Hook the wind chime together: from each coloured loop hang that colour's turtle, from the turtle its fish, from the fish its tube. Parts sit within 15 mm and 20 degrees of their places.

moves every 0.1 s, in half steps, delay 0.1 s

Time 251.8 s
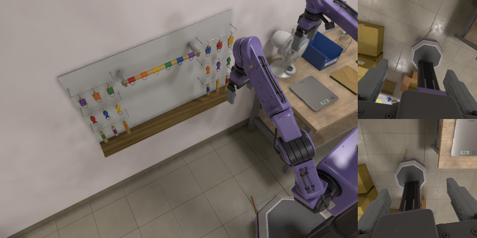C554 R621697483500600500579500561094e677683436 L543697415500600500579500561094e573680346

hold
B500500503
B500500511
B500500523
L498500498 B500500535
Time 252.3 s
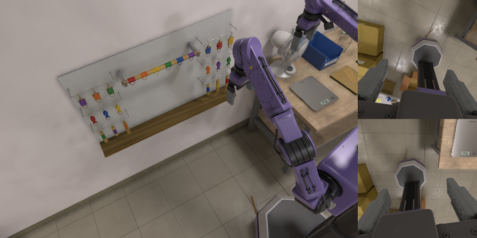C554 R619697482500600500578500562094e676683436 L543697413500600500578500562094e573680346

R495500497 B500500546
L495500495 B500500556
L497500495 B500500565
R498498498 B500500571
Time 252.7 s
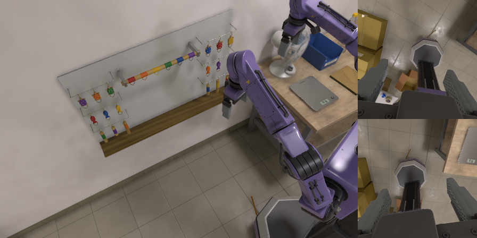C554 R601697475500600500569500572094e665683437 L535697396500600500569500573094e575680335

B500500576
B500500580
R500500498 B500500583
B500500584
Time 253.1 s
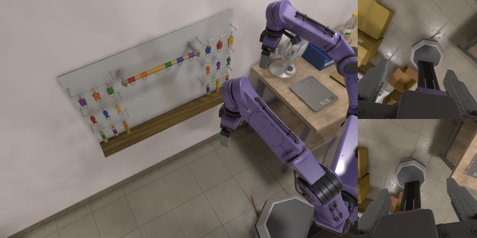C554 R575697459500600500551500586094e647683436 L529697367500600500551500586094e581680317

B500500582
B500500579
B500500575
B500500569
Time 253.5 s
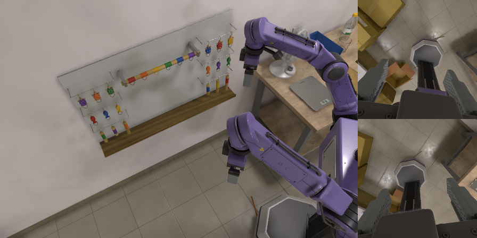C554 R553697436500600500530500595094e629683431 L529697336500600500530500595094e592680299

B500500561
B500500551
B500500541
R501500504 B500500530
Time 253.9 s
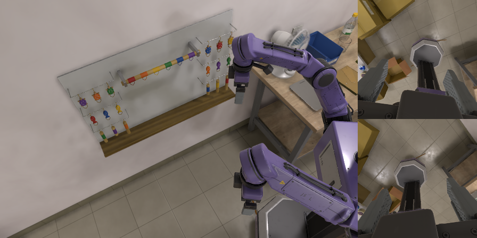C554 R541697417500600500514500599094e615683424 L534697314500600500513500599094e603680288

L501500504 B500500519
R503500505
R503500505 L499500506 B505500501
B512500499
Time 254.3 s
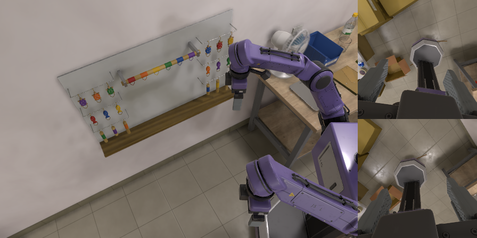C554 R539697411500600500509500600094e611683421 L537697309500600500509500600094e607680284

B521500499
L492504500 B529500500
B537500500
B544500500
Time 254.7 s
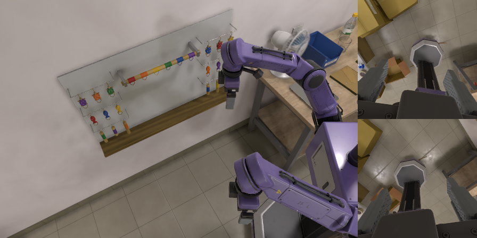C554 R530697413499600500509500600094e604683422 L528697310500600500509500600094e599680285

B551500500
R498500502 B557500500
B562500500
B566500500
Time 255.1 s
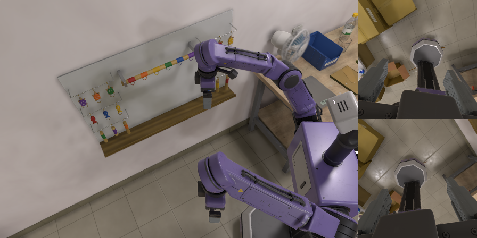C554 R509697415499600500509500600094e584683424 L506697312500600500509500600094e579680287

B570500500
B573500500
B574500500
B575500500
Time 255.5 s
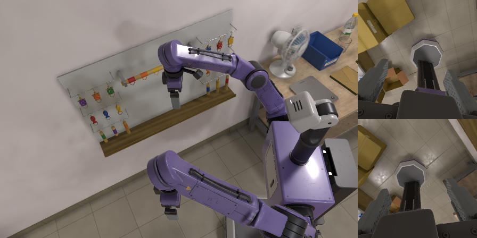C554 R479697417500600500509500600094e556683426 L477697315500600500509500600094e551680290

B575500500
B574500500
B571500500
B568500500
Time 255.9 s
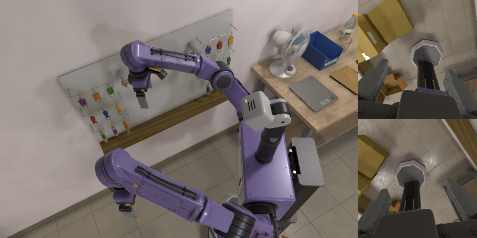C554 R448697420500600500509500600094e525683429 L446697318500600500509500600094e520680293

B564500500
B560500500
B554500500
B548500500
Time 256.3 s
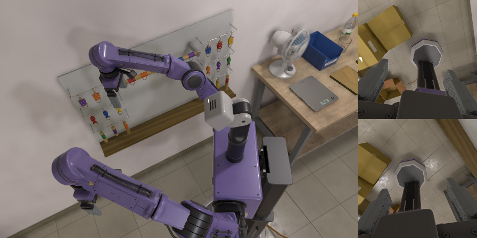C554 R422697423500600500509500600094e498683432 L420697320500600500509500600094e494680295

B540500500
B533500500
B525500500
B517500500
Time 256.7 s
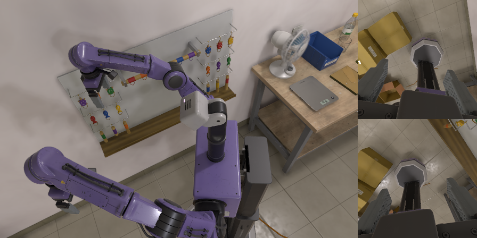C554 R406697424500600500509500600094e481683433 L403697322500600500509500600094e476680297

B508500500
B502500497
B500500490
B500500479
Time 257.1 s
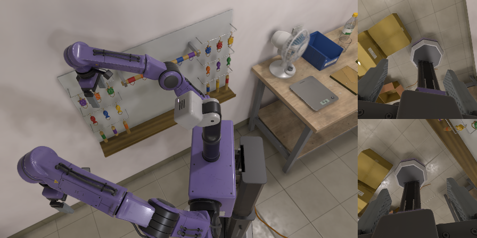C554 R403697425500600500510500600094e476683434 L400697322500600500509500600094e472680297

L499500504 B500500468
R497502505 B500500458
R499502506 B500500449
R503500505 L501498504 B500500441
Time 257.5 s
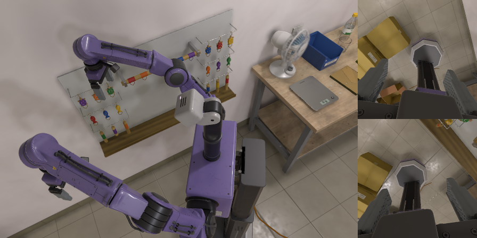C554 R410697436500600500519500598094e482683437 L397697335500600500519500598094e466680302

B500500435
B500500429
B500500423
R500500502 L500500502 B500500419
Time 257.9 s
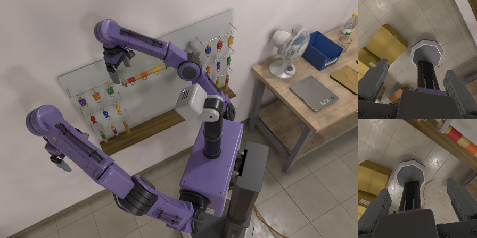C554 R426697457500600500537500593094e496683444 L393697360500600500537500593094e455680314

B500500416
L502500502 B500500415
B500500414
B500500416
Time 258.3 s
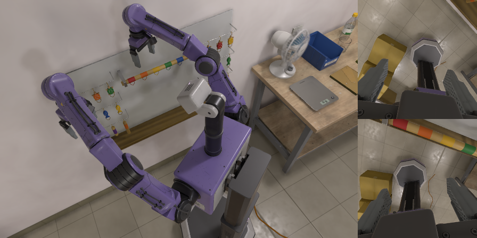C554 R450697479500600500559500581094e515683449 L395697392500600500558500581094e445680332

B500500418
B500500422
B500500426
B500500432
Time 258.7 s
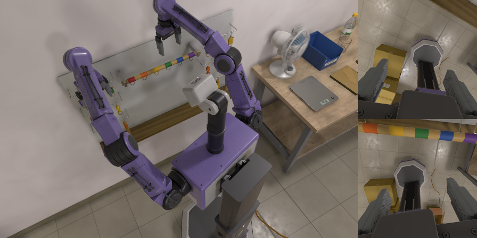C554 R478697493500600500576500565094e535683449 L405697421500600500576500566094e439680352

B500500439
B500500448
L498500498 B500500456
R497500497 L497500497 B500500466
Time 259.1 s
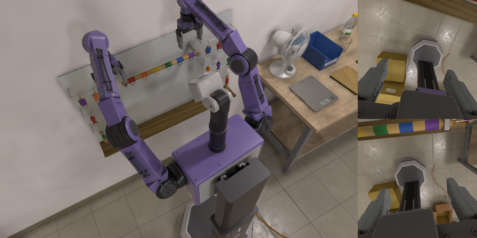C554 R500697499500600500586500552094e549683446 L416697441500600500585500552094e438680368

B500500475
L497500497 B500500486
R496500499 L497500495
hold
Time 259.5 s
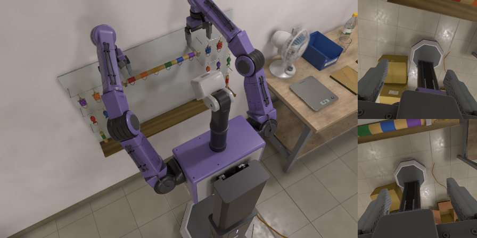C554 R508697500500600500589500546094e555683444 L421697447500600500589500546094e438680374

hold
hold
hold
hold
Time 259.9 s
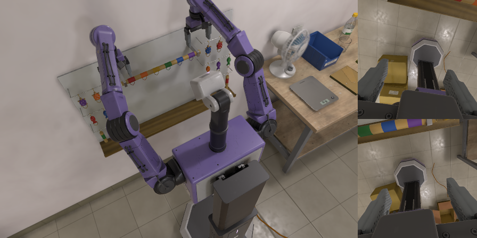C554 R508697500500600500589500546094e555683444 L420697447500600500589500546094e438680374

R491516512499500504466 L507508522507500495466
R479536528500500510500 L514518546514498491500
R467568546502498519500 L522536581525498487500
R464594559504498526500 L528552603533496483500
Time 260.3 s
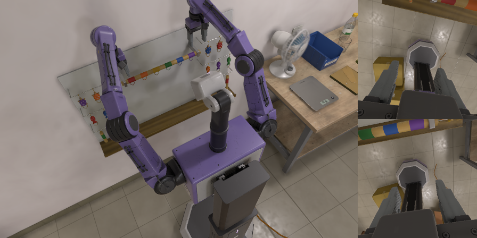C554 R506701503497600500589503546060e555684445 L422699451503600505588495547060e437681375

R468614560508496528500 L528566611541498483500
R476622552514496530500 L524576602545498484500
R485624538518494531500 L513588585546500488500
R494626527522496532500 L503598566547500492500
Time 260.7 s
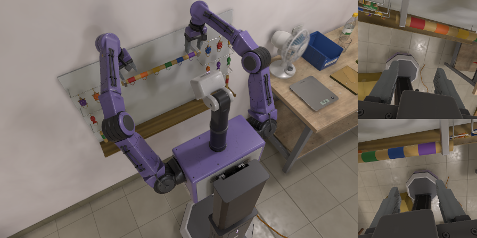C554 R500721513480598504586515548060e562683447 L426711470513595528586475545060e433683375

R501628521525496532500 L494608546548502497500e442518442
R506628518530496531500 L487614532549502501500
R513622513534496532500 L480620514548504505500
R516614510536498531500 L473622500547502509500
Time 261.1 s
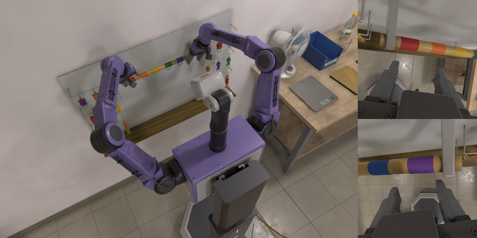C554 R500743517462591518581523554060e575682445 L425730478515584553586463535060e424685367

R521602507536500531500 L469618485547502511500
R521590505538502529500 L465612475546502515500
R525576506538502529500 L462602471544500516500
R525564506539504527500 L458594468543498520500
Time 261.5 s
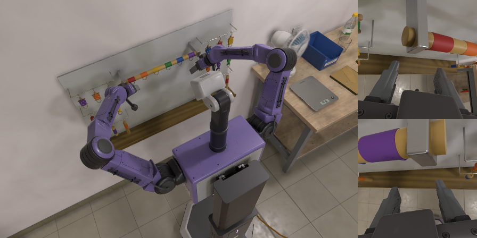C554 R503761518446576537576525559060e586683445 L419750476510567574589461523060e415690356

R527550508539506525500 L456580467541496520500
R528538511539508525500 L454568467540494522500
R530526513540510523500e501508513 L450552468538490521500
R532516513540510523500e496510518 L446540469538488523500
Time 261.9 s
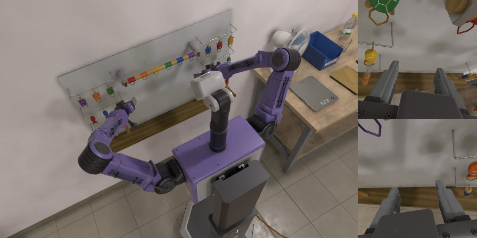C554 R508770520437556554574522563060e591685446 L411765470502547588593467516060e413692352

R533506518540512522500e491510521 L443524473538486523500
R532496520540512522500 L442512474537484525500
R534486522541514520500 L442502476535482525500
R536480523541516518500 L441490478535480526500
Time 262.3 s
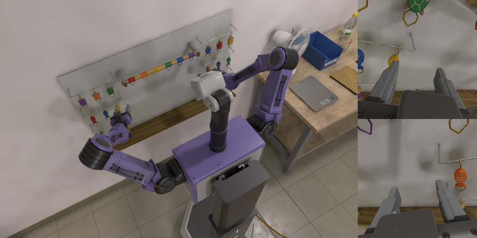C554 R514771523436533569576517563060e590687450 L402769465489526596596477517060e413692356

R536472523541518518500 L443480481533478526500
R536466523541518518500 L445472481533478526500
R536458523542518516500 L446464484531476526500
R535452525542520514500 L448456484531476526500
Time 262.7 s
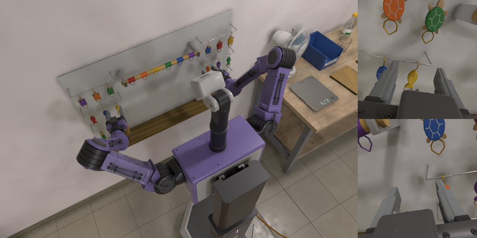C554 R520766527441508581581510558060e590691455 L392766462474503597596488526060e409696358

R535448525540522513500 L450448485529474525500
R534446522540522511500 L455444483527474525500
R529450519535518510500 L462450485524478522500
R522460513527514506500 L472460489519482517500
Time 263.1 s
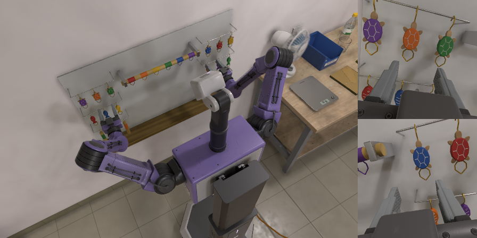C554 R526757531452483586587502549060e589694459 L383757459461482590592497539060e406700358

R512476509 L485476494
hold
hold
hold
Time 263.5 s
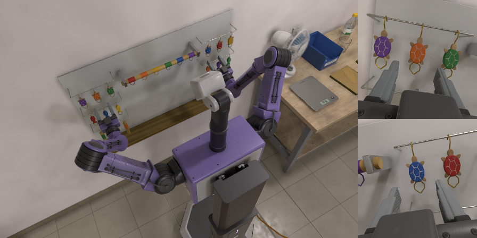C554 R528753532456475586589500545060e588695460 L380753458457474586589500545060e405701358

L500500500
hold
L494496509
L489490520
L483480537
L476476550
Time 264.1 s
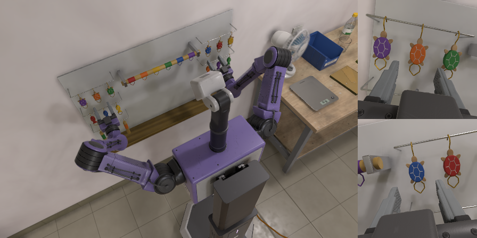C554 R528753532456475586589500545060e588695460 L380752459457474586590500544060e405701359

L473474557
L473480557
L477484548
L482488535
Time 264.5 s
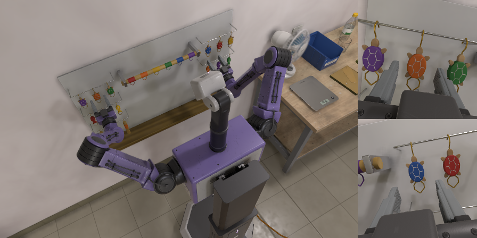C554 R528753532456475586589500545060e588695460 L375748469457474586590500544060e406701364

L489492520
hold
hold
hold
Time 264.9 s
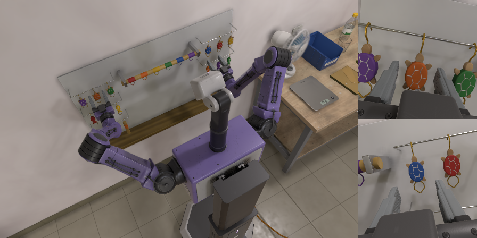C554 R528753532456475586589500545060e588695460 L373746474457474586590500545060e406701367

L500500500500498500468
hold
hold
hold
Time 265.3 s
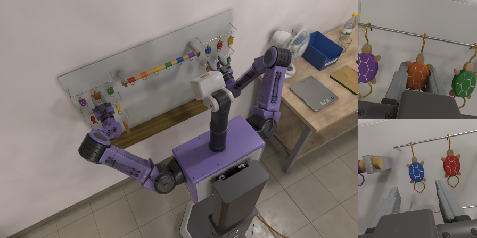C554 R528753532456475586589500545060e588695460 L373746474456474586589500545032e406701368

L500494498
L501486496500500500495
L507480487
L514482474
L524488458
